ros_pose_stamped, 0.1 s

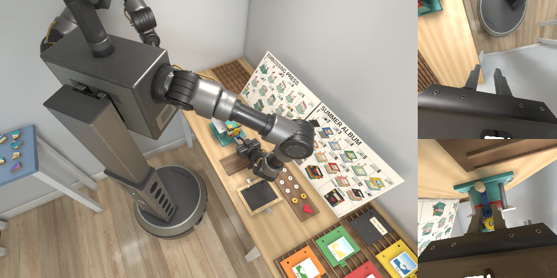R 263 -396 78, 58 72 -37, -78 63 0, 21. L 330 59 277, 0 0 -100, -44 90 0, 32. Base. Camera -341 -548 1027, 48 26 -84, 42 -91 -4
right_pose: {position: {x: 0.2632, y: -0.3962, z: 0.0779}, orientation: {x: -0.356, y: 0.748, z: 0.241, w: 0.505}}
right_gripper: {position: 0.0207}
left_pose: {position: {x: 0.3302, y: 0.0593, z: 0.2774}, orientation: {x: 0.228, y: -0.974, z: 0.000, w: 0.000}}
left_gripper: {position: 0.0317}
base: {forward: 0.0000, left: 0.0000, turn_left: 0.000}

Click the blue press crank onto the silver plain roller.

right_pose: {position: {x: 0.2658, y: -0.3929, z: 0.0777}, orientation: {x: -0.356, y: 0.748, z: 0.241, w: 0.505}}
right_gripper: {position: 0.0000}
left_pose: {position: {x: 0.3303, y: 0.0596, z: 0.2774}, orientation: {x: 0.228, y: -0.974, z: 0.000, w: 0.000}}
base: {forward: -0.0002, left: 0.0000, turn_left: 0.000}
